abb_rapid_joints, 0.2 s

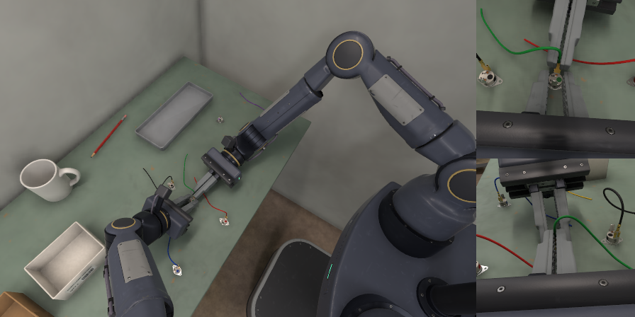R joints 12 75 14 83 74 45 26, 554 64 884, 20 95 -23, 98 -21 0, 2. L joints 21 67 19 72 14 54 65, 558 89 867, -6 -77 -63, -100 8 0, 15. Torso joints 572. Camera 359 269 1548, 21 -47 -86, -84 -53 8
T_ROB_R: MoveAbsJ [11.6,75.1,14.3,82.8,73.7,45.1,25.6], vmax, fine, tool0;
T_ROB_R: g_MoveTo 2.2;
T_ROB_L: MoveAbsJ [21.2,66.8,18.9,71.8,14.4,54.0,64.6], vmax, fine, tool0;
T_ROB_L: g_MoveTo 14.9;
Set_torso [571.6];

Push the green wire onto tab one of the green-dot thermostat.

T_ROB_R: MoveAbsJ [11.2,76.3,13.2,82.0,73.2,43.7,25.9], vmax, fine, tool0;
T_ROB_R: g_MoveTo 0.0;
T_ROB_L: MoveAbsJ [21.0,66.9,18.8,71.6,14.3,54.3,64.9], vmax, fine, tool0;
T_ROB_L: g_MoveTo 0.0;
Set_torso [570.2];
